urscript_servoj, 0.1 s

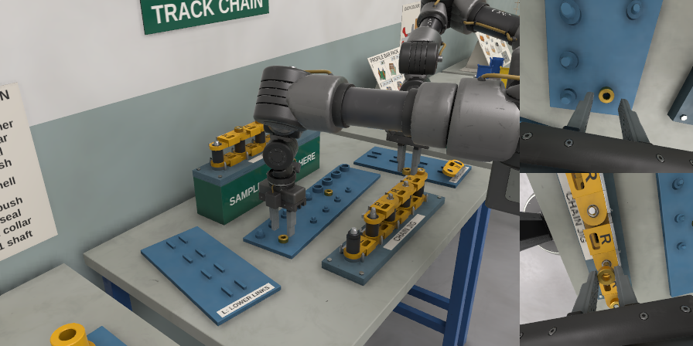R joints 106 18 -115 130 -65 -1 -71, 393 -144 150, 1 0 -100, 100 -3 1, 25. L joints 92 12 -120 77 -61 8 65, 582 153 51, 0 0 -100, -100 3 0, 38. Torso joints 809. Base. Camera -21 951 667, 58 -70 -42, -78 -63 -4
servoj([1.8542, 0.3221, -2.0100, 2.2628, -1.1360, -0.0108, -1.2352]) # right
rq_move(198) # right
servoj([1.6068, 0.2158, -2.0985, 1.3399, -1.0684, 0.1481, 1.1274]) # left
rq_move(166) # left
set_torso([0.809])
set_base([0.000, 0.000, 0.0000])

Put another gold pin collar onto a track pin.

servoj([1.8399, 0.3196, -2.0163, 2.2566, -1.1348, -0.0254, -1.2400]) # right
rq_move(255) # right
servoj([1.5956, 0.2133, -2.1019, 1.3308, -1.0612, 0.1420, 1.1234]) # left
set_base([0.000, 0.000, 0.0004])
